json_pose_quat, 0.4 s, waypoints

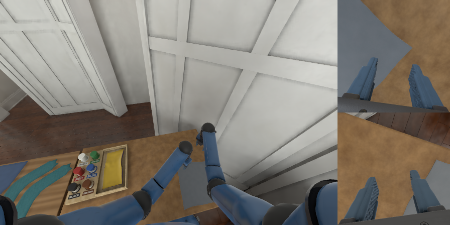R 550 -263 87, 0 0 -100, -79 -62 0, 50. L 426 -105 86, -1 0 -100, 79 62 0, 50. Base. Camera 133 -2 874, 71 -3 -71, -4 -100 0
{"right": {"position": [0.550, -0.263, 0.087], "rotation": [0.000, -0.900, 0.436, -0.001], "gripper": 0.050}, "left": {"position": [0.426, -0.105, 0.086], "rotation": [0.003, -0.437, -0.899, 0.000], "gripper": 0.050}, "base": [0.000, 0.000, 0.000]}

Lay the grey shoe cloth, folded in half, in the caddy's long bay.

{"right": {"position": [0.392, -0.299, 0.062], "rotation": [0.002, -0.785, 0.619, 0.000]}, "left": {"position": [0.345, -0.103, 0.061], "rotation": [0.002, -0.620, -0.785, 0.000]}}
